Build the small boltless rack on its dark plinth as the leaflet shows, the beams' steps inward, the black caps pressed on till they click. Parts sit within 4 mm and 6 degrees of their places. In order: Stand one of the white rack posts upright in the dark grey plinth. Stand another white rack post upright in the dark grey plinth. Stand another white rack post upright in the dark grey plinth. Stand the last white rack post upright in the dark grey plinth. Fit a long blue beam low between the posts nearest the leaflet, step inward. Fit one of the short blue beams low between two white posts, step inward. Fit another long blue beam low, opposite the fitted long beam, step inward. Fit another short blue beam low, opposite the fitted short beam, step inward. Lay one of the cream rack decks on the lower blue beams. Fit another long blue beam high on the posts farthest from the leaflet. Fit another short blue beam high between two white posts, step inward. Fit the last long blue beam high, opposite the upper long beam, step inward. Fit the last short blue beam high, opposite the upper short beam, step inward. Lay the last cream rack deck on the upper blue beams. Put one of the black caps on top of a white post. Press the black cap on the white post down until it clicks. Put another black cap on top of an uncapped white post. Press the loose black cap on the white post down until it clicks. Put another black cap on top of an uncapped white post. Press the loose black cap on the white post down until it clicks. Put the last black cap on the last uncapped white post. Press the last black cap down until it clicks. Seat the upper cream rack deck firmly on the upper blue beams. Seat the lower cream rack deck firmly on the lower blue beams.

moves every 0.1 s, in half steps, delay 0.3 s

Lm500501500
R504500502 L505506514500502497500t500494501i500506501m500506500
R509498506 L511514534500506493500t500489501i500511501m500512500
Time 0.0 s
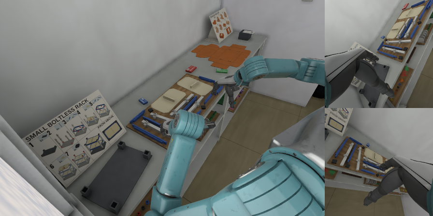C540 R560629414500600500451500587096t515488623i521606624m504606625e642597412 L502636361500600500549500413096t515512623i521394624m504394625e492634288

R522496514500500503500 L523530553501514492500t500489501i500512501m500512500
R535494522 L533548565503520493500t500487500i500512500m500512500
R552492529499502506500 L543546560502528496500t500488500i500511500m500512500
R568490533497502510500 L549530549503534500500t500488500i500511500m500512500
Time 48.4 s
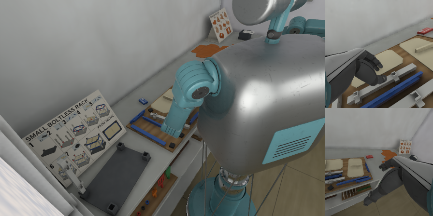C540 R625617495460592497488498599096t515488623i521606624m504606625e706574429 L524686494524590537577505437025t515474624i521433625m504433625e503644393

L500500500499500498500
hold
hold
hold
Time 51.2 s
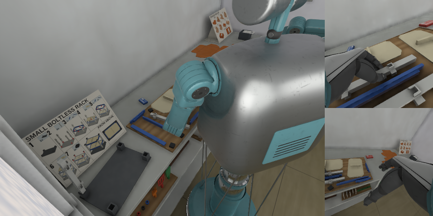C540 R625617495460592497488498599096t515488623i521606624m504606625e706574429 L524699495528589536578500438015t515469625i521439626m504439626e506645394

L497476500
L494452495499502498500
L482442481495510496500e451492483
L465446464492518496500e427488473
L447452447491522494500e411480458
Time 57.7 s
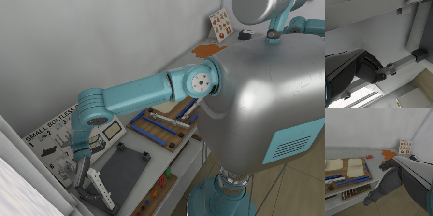C540 R625617495460592497488498599096t515488623i521606624m504606625e706574429 L433663328580545461545498589015t515469625i521439626m504439625e446582352

L500506500
hold
hold
L500500500
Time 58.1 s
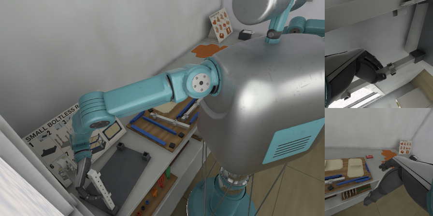C540 R625617495460592497488498599096t515488623i521606624m504606625e706574429 L433665329580545461545497589015t515469625i521439626m504439625e447584351

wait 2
L500510500
L500522500
L501530502
L500530500
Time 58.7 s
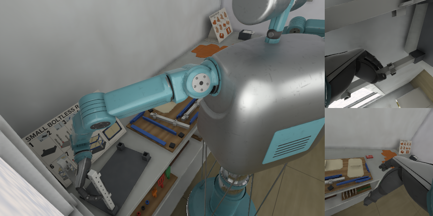C540 R625617495460592497488498599096t515488623i521606624m504606625e706574429 L433665329580545461545498589015t515469625i521439626m504439625e447586351

L500524500
L500518500
hold
hold
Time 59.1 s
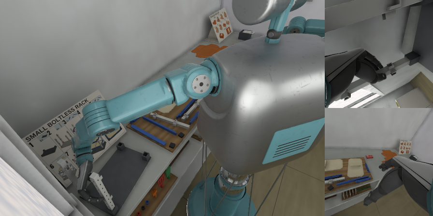C540 R625617495460592497488498599096t515488623i521606624m504606625e706574429 L433672329580545461545497589015t515469625i521439626m504439625e449593350

L501502502
hold
hold
Lt500513500i500487500m500488500
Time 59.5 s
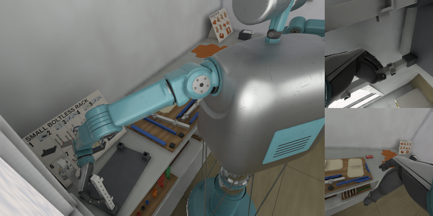C540 R625617495460592497488498599096t515488623i521606624m504606625e706574429 L433673329580545461545498589014t515469625i521439626m504439625e449595350

Lt501521498i499489499m500487499
Lt502520498i499489499m501488498
Lt500512499i500494500m500493500
Lt499497501i501499501m500499501
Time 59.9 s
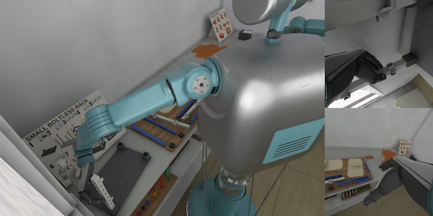C540 R625617495460592497488498599096t515488623i521606624m504606625e706574429 L433673329580545461545498589029t515476624i521431625m504432625e449595350

Lt499491501i501501500m499502501
Lt500490501i501503500
Li500502500
hold
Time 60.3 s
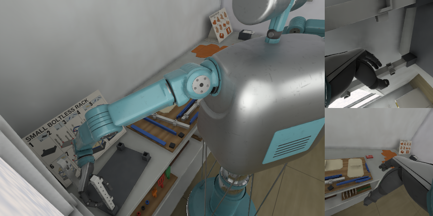C540 R625617495460592497488498599096t515488623i521606624m504606625e706574429 L433673329580545461545497589041t515483624i521427626m504426625e449595350

hold
Lt499499500
hold
hold
